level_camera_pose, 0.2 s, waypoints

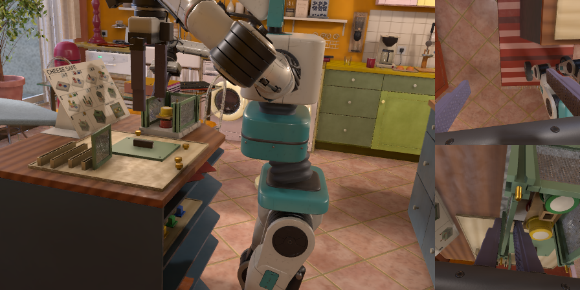R -240 364 1677, -20 82 -54, 94 0 -35, 20. L -134 185 847, 0 100 0, 16 0 99, 128. Base. Camera 1356, 2 32 95, 100 -5 0
R440591669480582446594500465020 L466546462500600500516500599128 B500500500

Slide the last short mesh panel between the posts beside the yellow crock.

R440590669
